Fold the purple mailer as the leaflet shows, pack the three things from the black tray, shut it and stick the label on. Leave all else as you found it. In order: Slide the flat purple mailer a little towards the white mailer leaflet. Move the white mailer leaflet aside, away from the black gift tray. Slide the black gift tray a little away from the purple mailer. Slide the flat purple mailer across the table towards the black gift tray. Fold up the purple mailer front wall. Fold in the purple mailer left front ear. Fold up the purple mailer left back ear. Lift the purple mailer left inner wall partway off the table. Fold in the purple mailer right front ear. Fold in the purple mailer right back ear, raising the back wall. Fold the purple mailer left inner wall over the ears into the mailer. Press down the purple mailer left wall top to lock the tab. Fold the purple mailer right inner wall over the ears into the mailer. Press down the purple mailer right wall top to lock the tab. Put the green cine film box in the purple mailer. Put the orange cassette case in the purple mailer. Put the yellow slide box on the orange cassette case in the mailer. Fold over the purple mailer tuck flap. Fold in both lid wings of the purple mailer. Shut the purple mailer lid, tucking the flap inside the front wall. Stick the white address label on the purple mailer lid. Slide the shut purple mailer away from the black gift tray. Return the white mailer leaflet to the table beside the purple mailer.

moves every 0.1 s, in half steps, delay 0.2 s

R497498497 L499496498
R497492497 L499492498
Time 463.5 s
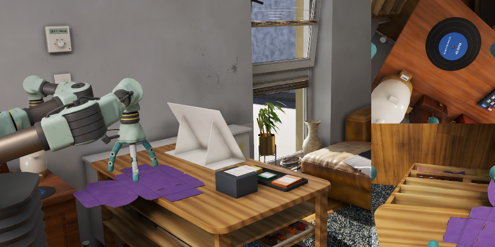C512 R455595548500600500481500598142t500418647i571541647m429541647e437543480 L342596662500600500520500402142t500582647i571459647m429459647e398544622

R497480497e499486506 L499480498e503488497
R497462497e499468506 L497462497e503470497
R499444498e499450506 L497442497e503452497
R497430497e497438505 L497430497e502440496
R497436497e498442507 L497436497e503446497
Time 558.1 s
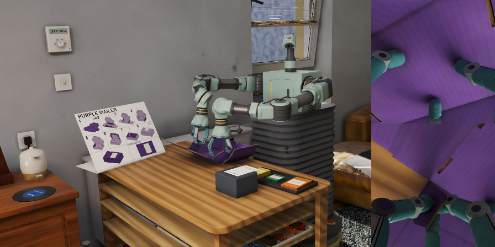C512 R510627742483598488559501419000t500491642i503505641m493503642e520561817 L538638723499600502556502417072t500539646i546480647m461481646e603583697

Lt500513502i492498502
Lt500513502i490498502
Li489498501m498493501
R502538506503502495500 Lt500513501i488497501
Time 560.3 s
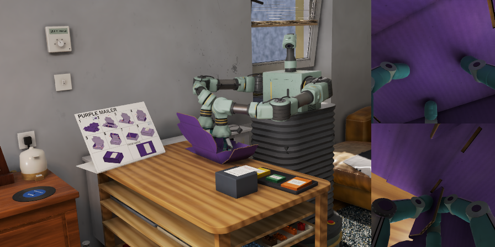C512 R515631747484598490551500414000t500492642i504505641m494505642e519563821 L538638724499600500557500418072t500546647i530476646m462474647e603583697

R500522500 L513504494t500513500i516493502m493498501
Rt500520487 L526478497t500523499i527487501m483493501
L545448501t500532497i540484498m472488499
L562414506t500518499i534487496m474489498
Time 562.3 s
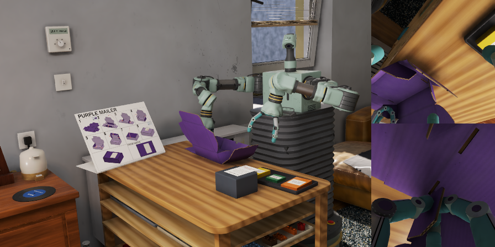C512 R515631747484598491551500414000t500492642i504505641m494505642e519563821 L585607680473596509526516405130t500573647i563463647m437463646e665570666

L493618485501518517500
L486584499
L488546505
L492520506500502503500
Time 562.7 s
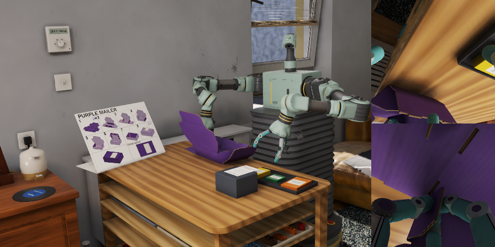C512 R515632747484598491551500414000t500492642i504505641m494505642e519563821 L587626674463592515511521403130t500573647i563463647m437463646e678581667

hold
hold
hold
hold
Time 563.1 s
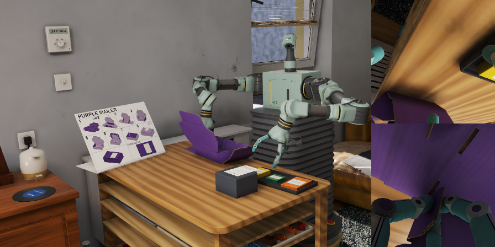C512 R515632747484598491551500414000t500492642i504505641m494505642e519563821 L586629674462591516509521403130t500573647i563463647m437463646e678584668

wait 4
L486498524500498500500t500502500i501499500m499499500
L473496546500498503500
L466492562502496509500t500501500
L465490565503494513500
L467488564506492516500
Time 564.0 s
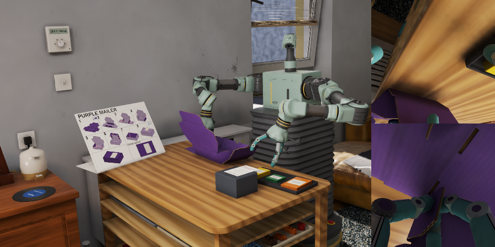C512 R515632747484598491551500414000t500492642i504505641m494505642e519563821 L583629679460590515510521403133t500575647i564462647m436463646e676585667

R500518503500502500500 L467488561506492516500t500501500i502500500m498499500
R504518505498504507500 L471490555506492516500
R511520507495506512500 L476492546504494515500i501500500
R515524508491508518500 L482496535505494512500
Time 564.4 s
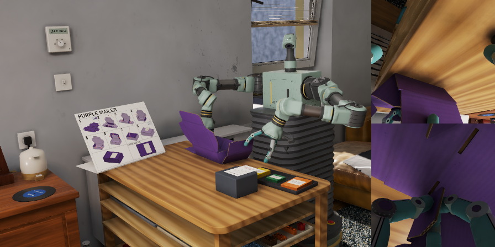C512 R515632747484598491550500413000t500492642i504505641m494505642e519563821 L578627688453587516512524404135t500575647i565462647m435462646e675588668

R518528509490508519500e500500500 L488500526503494510500m499499500
R518530509490508519500e500508497 L491502520503494510500
R518532509490510519500e500508497 L493502519503494510500
R518532509488510520500 L493502519502494509500
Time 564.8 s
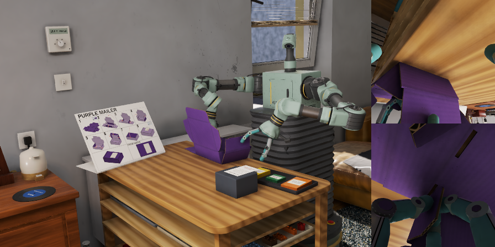C512 R517634747472595486546501411000t500492642i504505641m494504642e519563822 L575626694446583516514528405136t500576646i566462647m434463647e674591669

R516532507488510517500 L494502518504494507500
R514526507492506512500 L496502514
R509520505 Lm499498500
hold
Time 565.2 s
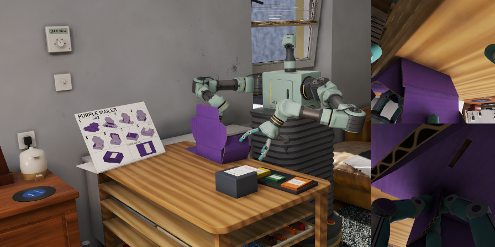C512 R518636747461590482542500409000t500492642i503505641m494504642e519564822 L574626696442580516516530406136t500576646i566462647m434463647e675592669

hold
L500502503
hold
L491504518504498505500t500501500m499498499
L477510548512492511500
L467512566521486516500t500498500i498501500m500499500e479540512
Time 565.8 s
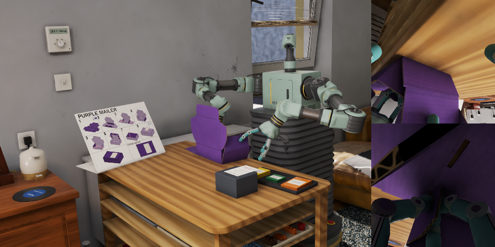C512 R519636747459589481541499409000t500492642i503505641m494504642e519564822 L574626696441579516516531406136t500576646i566462647m434462647e675593669

L465512571528482518500t500489502i487507503m512506503e483548514
L471508555527486517500t500480503i475514504m524514504
L479506538521492513500t500470502i462522500m539522501
L485506523515498508500t500476500m534518499
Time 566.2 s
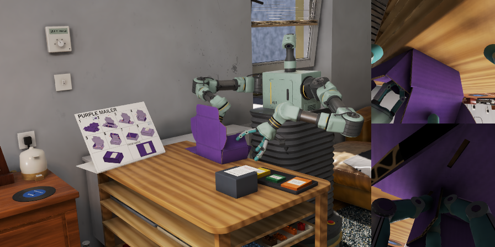C512 R519636747459589481541499409000t500492642i503505641m494504642e519564822 L569627706433572520520543412124t500570648i559466648m438465648e673600671

L487506513511500507500t500478497i472516493m533517493
L488508510509502505500t500518498i522487497m485488496
L489510509508504504500t500522498i532480496m477482495
L490508510507504502500t500513499i526484498m480483497
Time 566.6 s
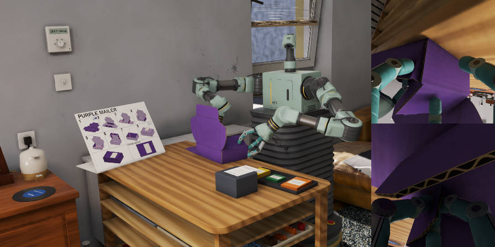C512 R519636747459589481541499409000t500492642i503505641m494504642e519564822 L566626709429566524519552416061t500542648i529484648m464483649e673603672

L489502509t500504499i510494498m485487496
L492500506499500498500t500498499i497502500m495494497
L491498505m498496499
L493498504496500498500t500497500i494503501m507504502
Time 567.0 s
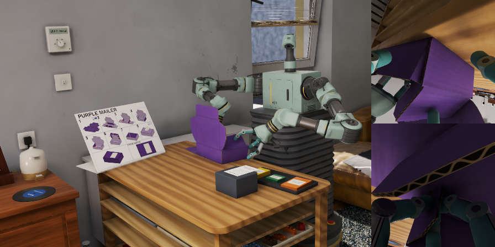C512 R519636747459589481541499409000t500492642i503505641m494504642e519564822 L565627711428563528517556419111t500559647i555468646m442466645e672606673

L494498505m509506503
L494498505496500498500i495503500m509506502
L492500506
L492500506497500497500t500495500i496503500m506504501
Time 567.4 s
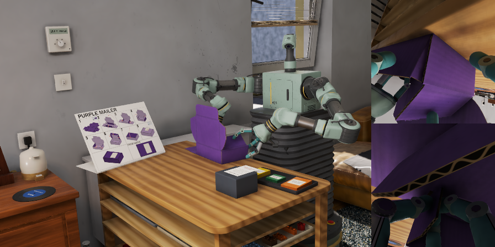C512 R519636747459589481541499409000t500492642i503505641m494504642e519564822 L564627711428564527517554418104t500557647i550471647m444467645e671605673

L492500506497502497500t500499500m506504501
L492500506496500495500t500493500i496503500m506503501
L492500506495500497500t500499500m506503501
L491500505492500496500t500493500i496502500m511506500
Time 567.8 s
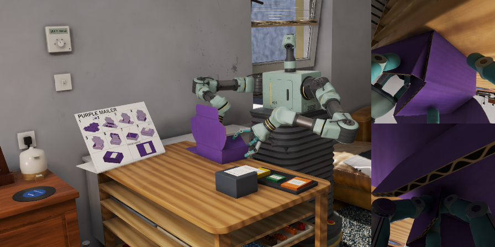C512 R519636747459589481541499409000t500492642i503505641m494504642e519564822 L563626711428565526518553417095t500554647i546474647m448470646e669605673

L489500506491500495500t500501500i495502500m506503500
L489500506489500496500t500493499i484508498m516509499
L489502506488500495500t500483497i471516493m528516495
L489502506488500495500i474514493m527515495
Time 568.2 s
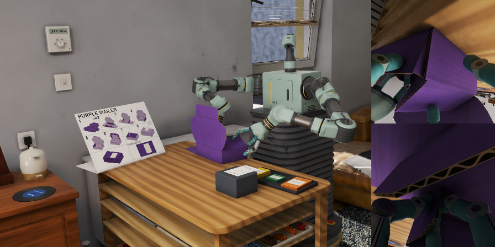C512 R519636747459589481541499409000t500492642i503505641m494504642e519564822 L561626712429566524518550415087t500549647i544476646m453473646e666604673

L489502506488500495500t500494499i487507497m515507498
L487504506487502487500t500504502i507494503m498497502
L484506508487506472500t500504502i511491504m494494503
L482510510485510460500i512490504m493493504
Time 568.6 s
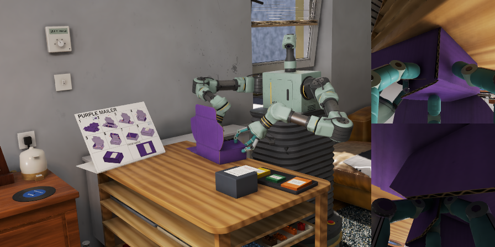C512 R519636747459589481541499409000t500492642i503505641m494504642e519564822 L560625713431570519520544412047t500535645i525488643m472486644e661602672

L483510511486512455500i508494502m495495502
L488508510488510463500
L492504506494506477500i501499500m499498501
Lt500495499i493504498m508504498
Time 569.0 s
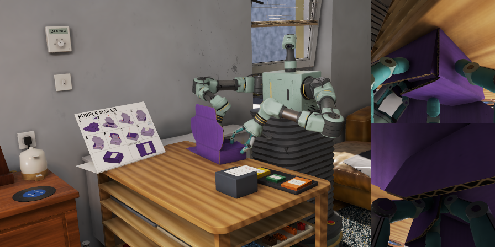C512 R519636747459589481541499409000t500492642i503505641m494504642e519564822 L558627713447583516523533408067t500538646i538478648m464479647e648594672

Lt500494499i491506498m510505498
hold
Lt500493499i492505498m509506498
Lt500492498i492505498m509506498
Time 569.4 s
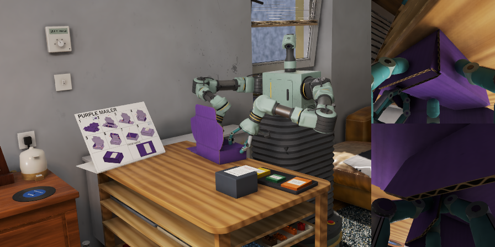C512 R519636747459589481541499409000t500492642i503505641m494504642e519564822 L558627714453587516523529407064t500538646i536479647m465479647e646592672

hold
Lt500494499i497503499m504504499
hold
L498504504499502498500t500493499
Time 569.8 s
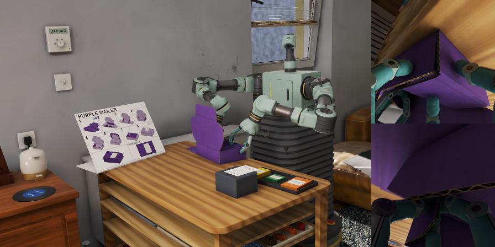C512 R519636747459589481541499409000t500492642i503505641m494504642e519564822 L558627714453587516523529407057t500537646i532481646m469482646e645592672

L493512498499504483500i499502500m502504500
L485520494497510461500
L484526493495508450500
L487528497492504450500i497503499
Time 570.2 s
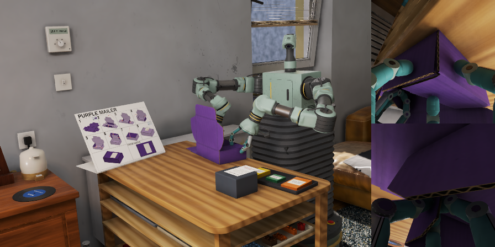C512 R519636747459589481541499409000t500492642i503505641m494504642e519564822 L558627713457589516523528407056t500536646i532482646m470482646e642590673

L494526499492500460500m499503500
L501522502492498468500i496503499
L506520501489502478500
L509518498486510486500t500497499i495503499m503503499
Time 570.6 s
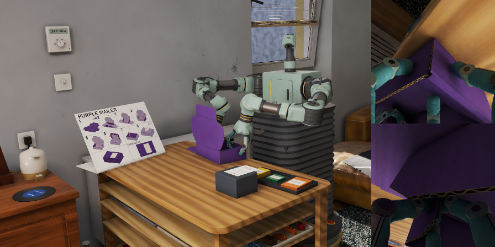C512 R519636747459589481541499409000t500492642i503505641m494504642e519564822 L557631713481597513527518405053t500533645i532483646m471484645e630583677

L512518498479526494500t500494499i491504498m510504498
L515518496471542503500t500494499i490504498m511505498
L513516494468556508500t500494499i490505498m512506497
L514516491466562510500t500493498i490507497m510507497
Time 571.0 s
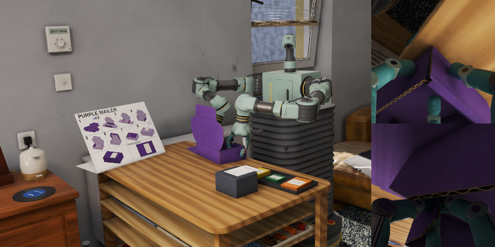C512 R519636748460589481541499409000t500492642i503505641m494504642e519564822 L558633712489599507523510403049t500530645i529484645m471484645e627581678

L511514488468566508500t500492498i490508497m510507497
L510512487471568506500t500491498i490509497m509507497
L504510486475564505500t500491498i491509497m509506497
L501508489478554505500t500490497i492510496m510505496
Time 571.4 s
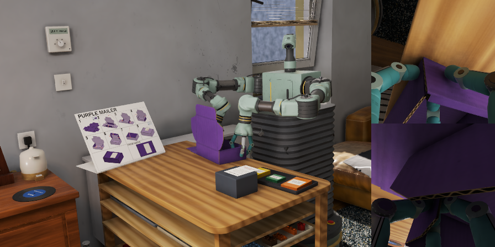C512 R519636748460589481541499409000t500492642i503505641m494504642e519564822 L560635711484599494491492401033t500524644i522486644m479489644e628577677

L495506491481544505500t500488496i492512496m511505496
L491506492484534506500t500487495i493514496m511504496
R504520505502500499500 L488504495486526509500t500486494i494515495m511504496
L489504496490522510500t500484493i494517494
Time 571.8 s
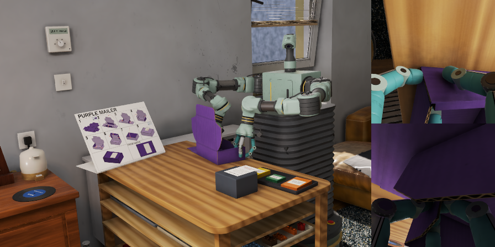C512 R519636748460589481541499409000t500492642i503505641m494504642e519564822 L560636709478597487461479410024t500522644i515487643m484493643e630575676

L490504498493516514500t500483492i493519493
L492506499496510517500i493520493m510502496
L492504499498506517500t500483492i490518492m511503495
L494504499501504517500t500482491i489519491
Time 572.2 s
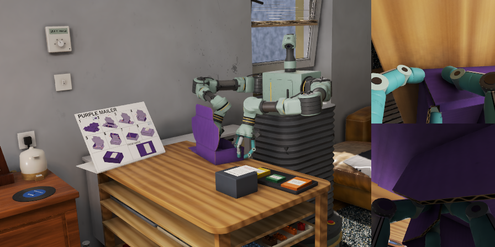C512 R519636748459589481541499409000t500492642i503505641m493504642e519564822 L559636707472595484452472417021t500521645i516489643m486495642e631574675

L494506499506506516500t500481490i488519490m513503494
L496504501510508515500t500481489i488520489m514503493
L498504501514508514500
L498504501516508516500t500479488i486520488m516502492
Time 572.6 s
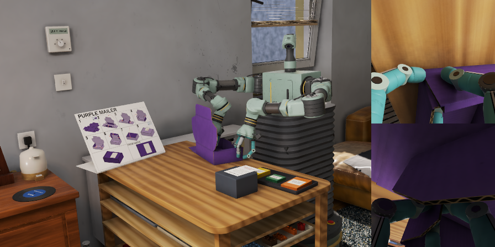C512 R519636748459589481541499409000t500492642i502505641m493503642e519564822 L558636707465592485453469417020t500520645i517490643m485496642e634577674

L498504501516510516500
L498502501516510516500t500479488i485521488m518502491
L500502503517510514500t500479487i484521487m519503490e541518490
L500502503516508513500
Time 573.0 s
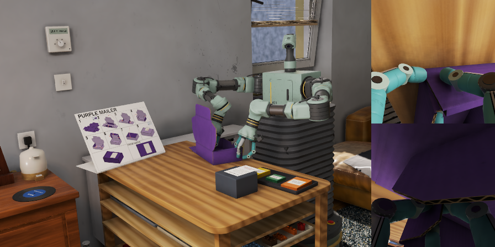C512 R519636748459589481541499409000t500492642i502505641m493503642e519564822 L558636706459591494453474416018t500518644i516492642m485497642e641581672

L500502503512508511500t500478487i482522486m521503489
L498502504t500478486i482522485m522503488
Lt500478486i481522484m523504487
L498502507501506507500t500478486i480522483m524504486
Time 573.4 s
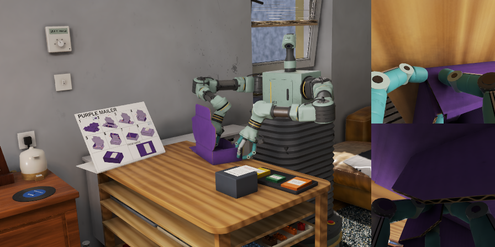C512 R519636748459589481541499409000t500492642i502506641m493503642e519564822 L558636706456590502453479415016t500516642i516493642m485497642e645582671

hold
hold
hold
L498500507t500486492i485511491m515502492
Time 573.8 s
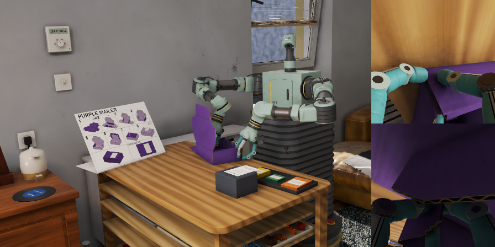C512 R519636748459589481541499409000t500492642i502506641m493503642e519564822 L558636706456590503453479414016t500515642i516493642m485497642e645582671

L497498505499506506500t500498499i498503499m503500499
L496498501492510496500t500501500i501500500m499499500
L493498498483514488500t500502500i502499500m499499500
L492500494478518479500
L488500492475516476500
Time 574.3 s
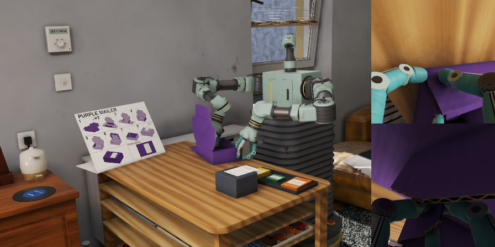C512 R519636748459589481541499409000t500492642i502506641m493503642e519564822 L557636706458591501449478417020t500517643i517492642m482496643e643581671

L481502490478512479500i500501500
L471504487480508485500
L463504487484506493500i498501500m502502499
L459504488486504496500t500509504i503496505m497494503
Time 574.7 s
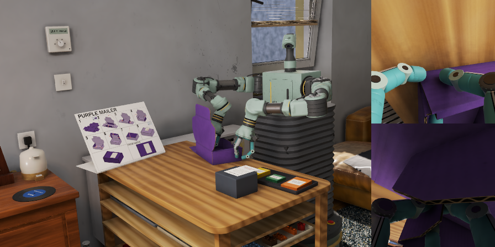C512 R519636748459589481541499409000t500492642i502506641m493503642e519564822 L555636704469595492440474424021t500517642i518492642m482494643e634575674

L468504493490504500500t500504503i501497503m502497501
L480504498495502504500t500493498i490504496m512504495
L493504501499502508500t500481491i478512487m524513486
L498502501503500510500t500486494i482509490m518511490
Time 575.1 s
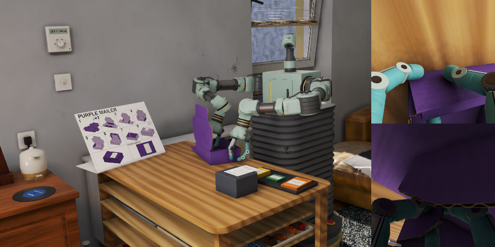C512 R519636748459589481541499409000t500492642i502506641m493503642e519564821 L550636702470594487438470427025t500521645i519490645m483490644e629574676

L500502503505502512500t500487494i484506492m516511490
L501502504506502511500t500487493i487502494m516513488
L501502504509502511500t500485491i484503491m519515484
L501502502513504510500t500483489i481505488m522517481
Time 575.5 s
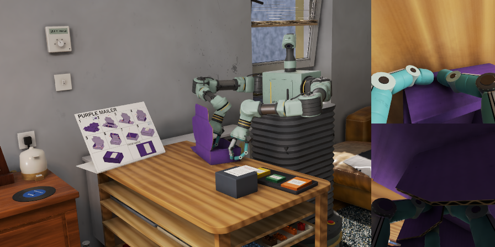C512 R519636748459589481541499409000t500492642i502506641m493503642e519564821 L549636702465593489440468427009t500514642i510498640m490492642e631575675

L501502502518504509500i481504489m522518481
L501500502520506509500t500480489i479503489m525520479
L501500502520506509500i481501490m525521478
L501500502520506509500i481500490m525522477
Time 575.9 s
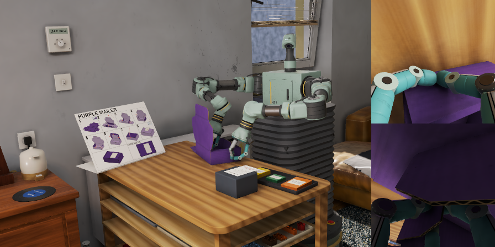C512 R519636748459589481541499409000t500492642i502506641m493503642e519564822 L550637702460592496440470426006t500512641i508501639m490492642e635578674

L501500502518504509500m526523476
L500500503516504507500i480499490m526524475
L500500503512504505500i480498490m526524474
Lm527525472
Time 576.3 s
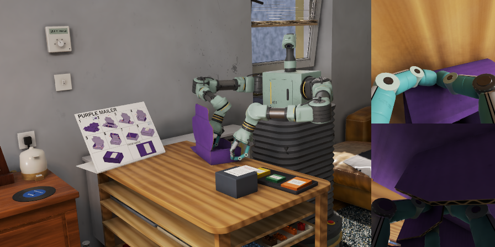C512 R519636748459589481541499409000t500492642i502506641m493503642e519564822 L550636701455589507440476424005t500511642i508501639m490492644e641582672

hold
Li481496491m527526471
hold
Li481494491m527526470
hold
Li481493492m527527470
R501518502 L502500509497496500500
R494518499500496497500 L511500517492488496500i481491493
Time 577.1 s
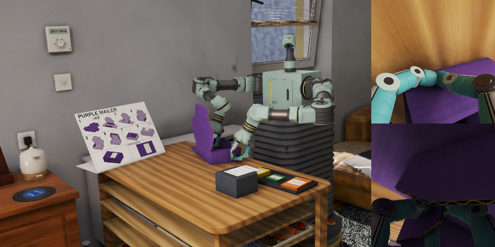C512 R519636748459589481541499409000t500492642i502506641m493503642e519564822 L550636701454588510439478424005t500510642i507501639m489492644e643583672

R490518498500494497500 L520500525486478493500m527528469
R485518494502492499500 L524500529484474490500i481490493m527528468
R482516494502492499500 L526500531482472491500
R481516493502492499500 L524502529482472491500t500488492i488485497m521527475
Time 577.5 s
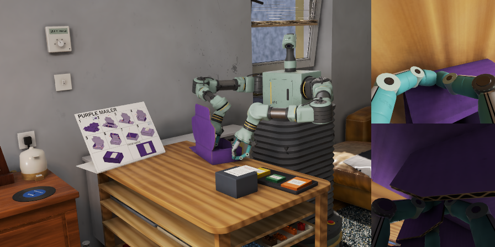C512 R518636747460589480543499410000t500492642i502506641m493503642e519564822 L552636704457590501446474420004t500510642i507501640m489492644e640582672

R482516491500492497500 L526502528482470491500t500491494i492485499m517524481
R482516491500494497500 L526502528481470490500i492485500m519524480
R485512492500494497500t500510494i488491491m515492490 L521500522484474493500m522524476
R489508496t500501500i499500500m500499500 L513502515t499489493i489488498m524524474
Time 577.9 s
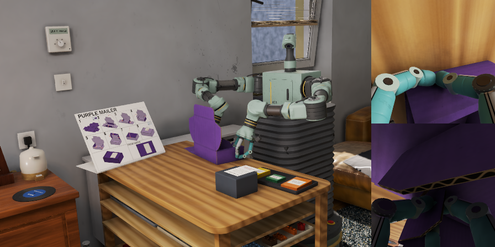C512 R516636745461590479547499412000t500492642i502506641m493503642e519565822 L556637708462591485458469415006t500510642i508499641m488494644e634578674

R494504499t500499500i501501500m499500500 Lt499486491i486490495m527525470
R497500500t500498500m498500500 Lt499483489i483492493m529526467
R500494500i500500499m500499499 Lt499482488i482492492m528525469
R500490500 Lt499483489m527525472
